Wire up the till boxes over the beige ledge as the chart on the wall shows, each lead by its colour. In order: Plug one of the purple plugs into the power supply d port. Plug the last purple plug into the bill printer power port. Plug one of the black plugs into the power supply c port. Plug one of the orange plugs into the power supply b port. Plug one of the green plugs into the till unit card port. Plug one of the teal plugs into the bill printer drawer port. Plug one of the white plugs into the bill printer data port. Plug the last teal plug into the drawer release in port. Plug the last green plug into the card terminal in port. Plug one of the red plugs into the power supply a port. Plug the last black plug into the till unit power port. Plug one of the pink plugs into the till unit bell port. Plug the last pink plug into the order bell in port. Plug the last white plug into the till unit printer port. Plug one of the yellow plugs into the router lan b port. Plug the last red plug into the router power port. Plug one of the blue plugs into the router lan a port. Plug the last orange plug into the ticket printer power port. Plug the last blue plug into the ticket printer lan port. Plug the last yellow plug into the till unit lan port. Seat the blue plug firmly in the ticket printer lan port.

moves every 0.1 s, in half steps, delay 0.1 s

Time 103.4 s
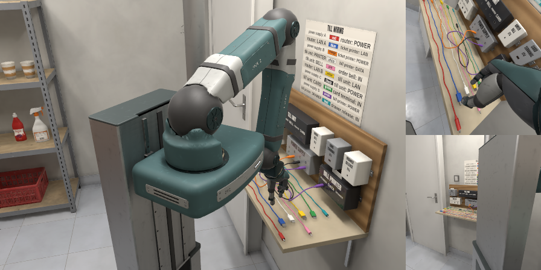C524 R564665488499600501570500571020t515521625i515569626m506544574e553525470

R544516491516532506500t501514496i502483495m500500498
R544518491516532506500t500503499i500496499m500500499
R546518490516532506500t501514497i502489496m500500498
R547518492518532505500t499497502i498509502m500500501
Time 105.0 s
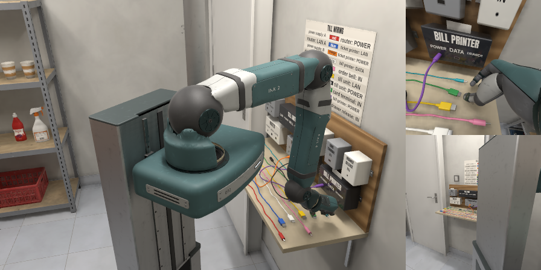C524 R598679485502586550600500497013t515527624i515566626m506544574e570547458

R499502503
R499506518500496500500
R499512538500492500500
R497518547500490500500
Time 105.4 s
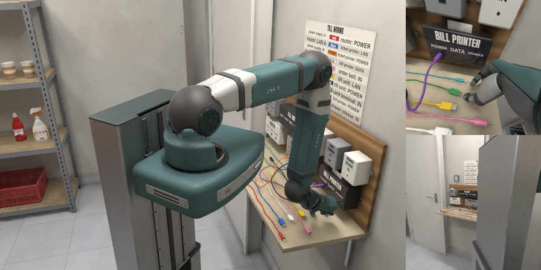C524 R598680487501586550600500498013t515527624i515566626m506544574e570548459

R497522547500490500500
R499524531
R498524514
R497522503500498500500
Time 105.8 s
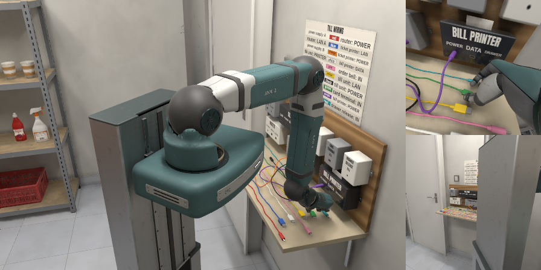C524 R598684496498587550600500504013t515527624i515566626m506544574e567553463

R500518500
R500510500
R500504500
hold
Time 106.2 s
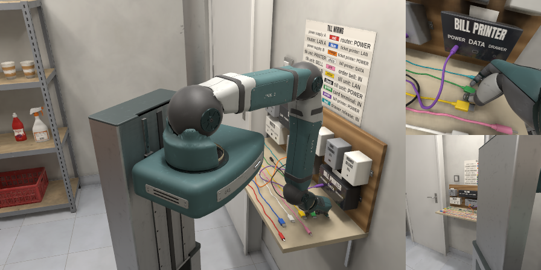C524 R597688496498587550600500505013t515527624i515566626m506544574e567556464

hold
Rt500506500i501494500
hold
Ri501493500
Rt499506500i500494500
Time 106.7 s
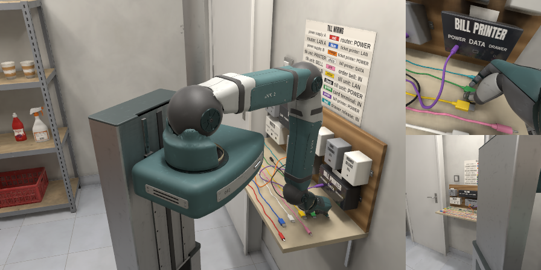C524 R597688497498587550600500505006t516531625i516561626m506544574e567556464

Ri500494500
Rt499503499i500496499
Rt499505498i501495498m500500497
hold
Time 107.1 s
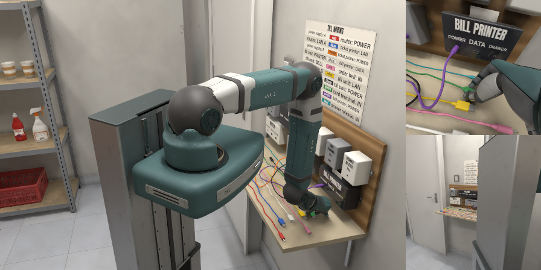C524 R597688497498587550600500505005t516531625i516559626m506544574e567556464

Rm500500497
Ri500497499m500500497
hold
hold
R502504499493494499500
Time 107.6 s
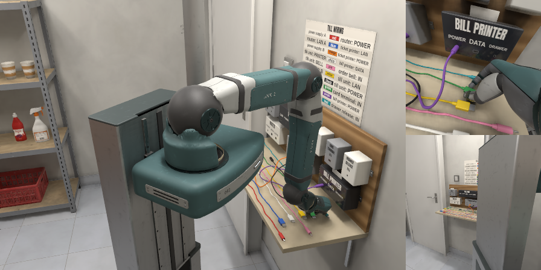C524 R597688497498587550600500505005t516531625i516559626m506544569e567556464

R503502501482484499500
R503502503475478498500
R503502503474474496500
R502502504473472494500
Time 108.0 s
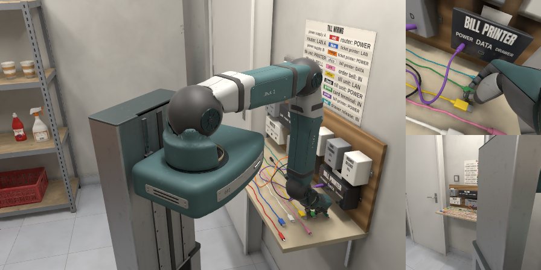C524 R597688497493593535598500519005t517531625i516558626m506544569e566552464

R500502504475472493500
R499502503477470493500
R499502503477470493500
R499502503479470492500
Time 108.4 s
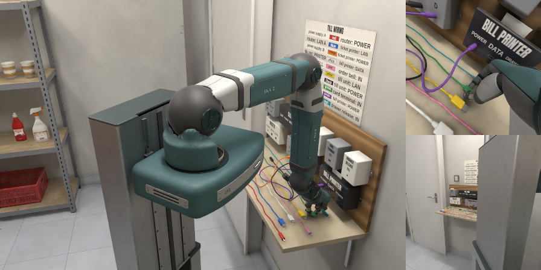C524 R597688497493598517592500540005t517532625i516559626m506544569e566550465

R497502503480468489500
R497502503480468489500
R497502503482468488500
R495502504484468488500
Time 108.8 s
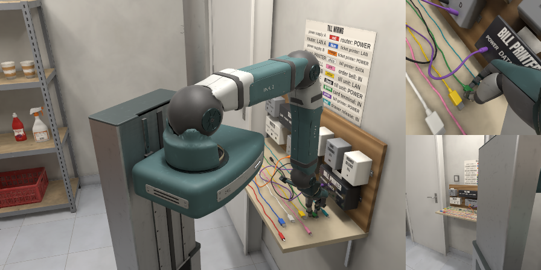C524 R598688497498600504582500557005t516532624i516559626m506544569e565549466

R495502502484468488500
R495504502483468486500
R495504502485468485500
R492504501486470484500
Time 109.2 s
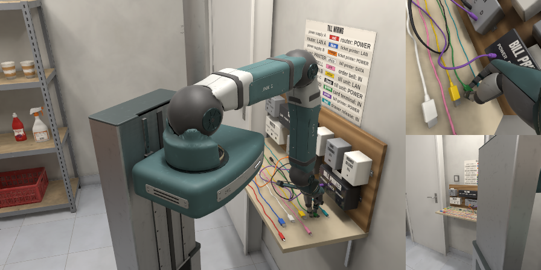C524 R597688498511599492565499576005t516532624i516559626m506544569e564548467

R492504501486470482500
R494504501486470482500
R493506499487470480500t498504499i501495498m500500499
R493506499488470477500
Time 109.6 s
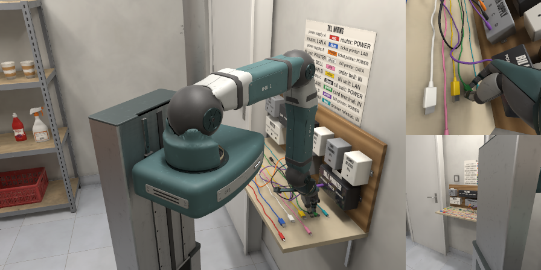C524 R597688498525596487549500587005t516532624i516559626m506544569e563549468

R493506499489472476500
R495506498489472476500t500504499i501495499
R494506496491474475500
R492506497492474473500
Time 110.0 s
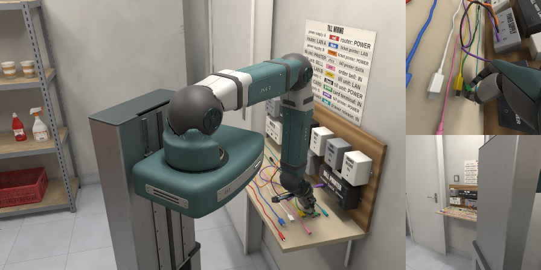C524 R597688498544589487530500596005t515532624i516559626m506544568e562551470

R492506497492476473500
R494506496493478470500
R494508496495478469500
R494508496494480468500
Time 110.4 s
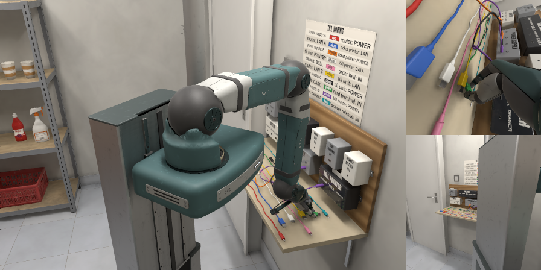C524 R596688498563577492513499599005t515532624i516560626m506544568e561556471

R494508496496482467500
R495506498499486472500
hold
hold
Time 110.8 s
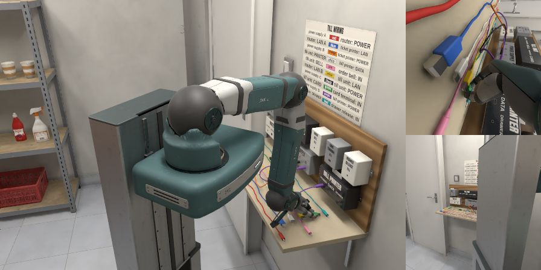C524 R596688497578562499501499600005t515532624i516560626m506544568e560564472

hold
Rt500506499i501493498
Rt501511497i502488496m500500499
Rt502517494i503482493m500500498
R499498498t502522492i504477491m500500497
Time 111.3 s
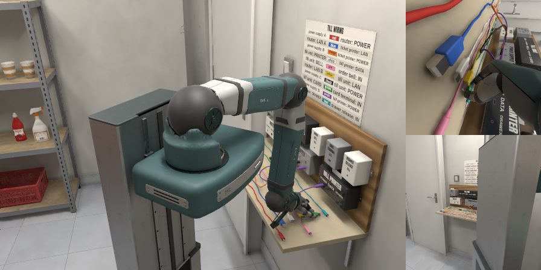C524 R596688497579562499501499600004t515533624i516559626m506544568e560565472

R499484498t502523491i504476489m500500497
R496464500t502520493i504479491m500500497
R481442497498496501500t501513496i501485495
R462428493498494501500t502510497i499489496m500501498
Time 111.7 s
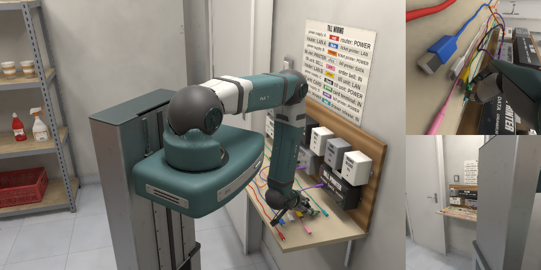C524 R596685497579562499501500600003t514534624i519558626m506544565e560561472

R447422493498492501500t503512497i500487496
R438424499496488502500t503514496i503484495
R441428520496484500500t503517494i503482493
R447434543496482500500t503520493i503480492
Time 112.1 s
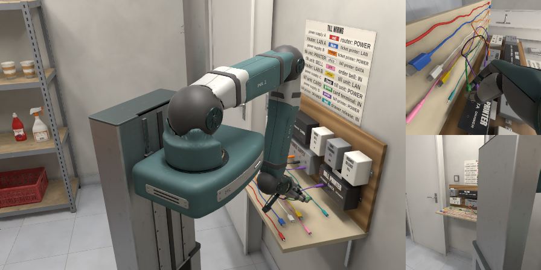C524 R585669496578563503495502600004t514533624i517558626m506545563e556544475

R460446568496482502500t503522492i503478490
R472456585496482502500t504524491i503477489
R476462594496482502500t503518494i501483493
R479466597498482501500t503511497i502489497
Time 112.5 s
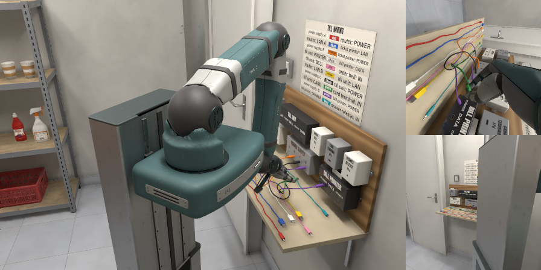C524 R576657510577563511481505598004t513533624i516557625m506545563e546531479

R482468598498484501500t503512497
R487468598496486502500i502489496
R495466596496488502500t503513496i502487495
R505462596498490501500
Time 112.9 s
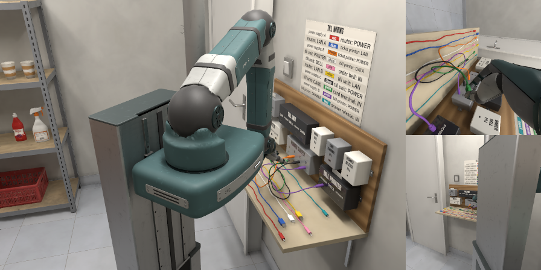C524 R573650531574564519470507595004t514532625i516558626m506545563e537524482

R519462592498494501500t503516495i502485495
R534462588496498502500t503513496i502488496
R547466577t503516495i502485495
R553472564497502499500t503518494i503483493
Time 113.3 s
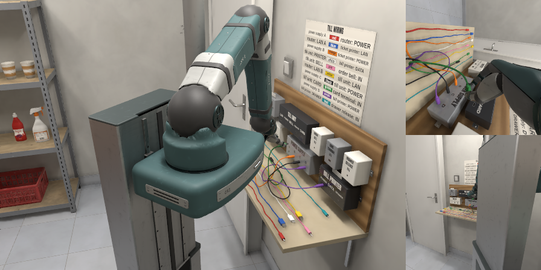C524 R577642551573565520466510593004t514532624i516558626m506545563e534522482

R550482543500504500500t503520493i503481492
R543492523500504500500t504522492i504479491
R526498508t504525491i504477490
Rt503518494i503483493
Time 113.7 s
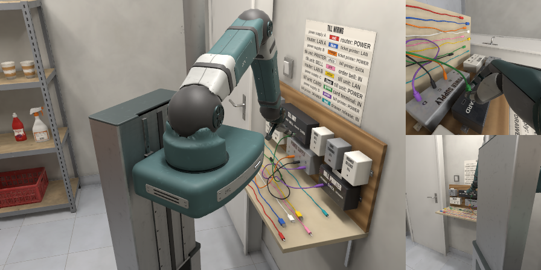C524 R589638561574565517468511594004t514533624i516557626m506545563e537525482

Rt503512496i501490496
hold
hold
Rt503512497
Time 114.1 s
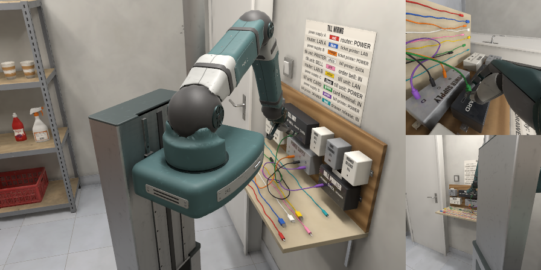C524 R589638561574565517468511594004t514532624i516558626m506545563e537525482

hold
R497500499
hold
hold
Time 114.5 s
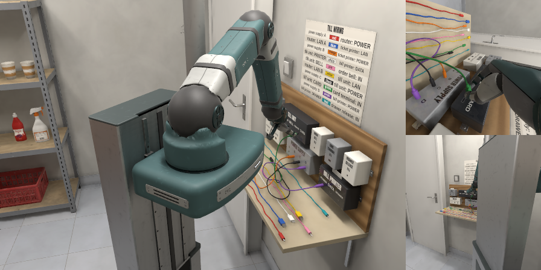C524 R589638561574565517468511594004t514532624i516558625m506545563e537525482

hold
R505504496504506505500
R510508493507512510500
R514510492508512512500
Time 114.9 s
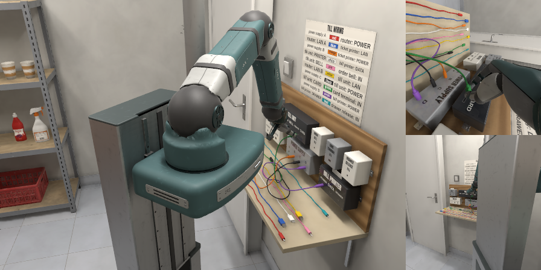C524 R589639560573567517471508595004t514532624i516558625m506545563e537525482

R512510492505512511500
R511506495503508507500
R508502499
R507500501
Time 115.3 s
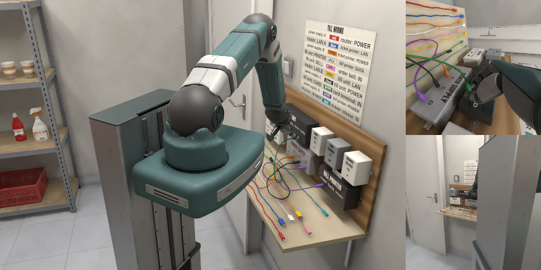C524 R592641559569571514477503597004t514532624i516558625m506545563e539527482

R507500501
R506498499502500499500
R506498499
R507498501502500499500t501513496i502488496
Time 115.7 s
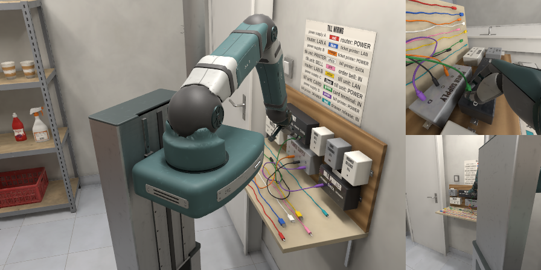C524 R593641559570570514478503597004t514532624i516558625m506545563e539527482

R507498501504500498500t501516495i502486495
Rt501518494i503483494
Rt501520493i503481493
R504500500500500500500t502522492i504479492
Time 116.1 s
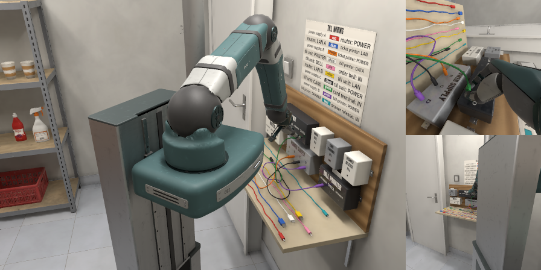C524 R593640560570570515478502598004t514533624i516558626m506545563e540527482

Rt502524491i504477490
hold
Rt503524491
Rt506524491
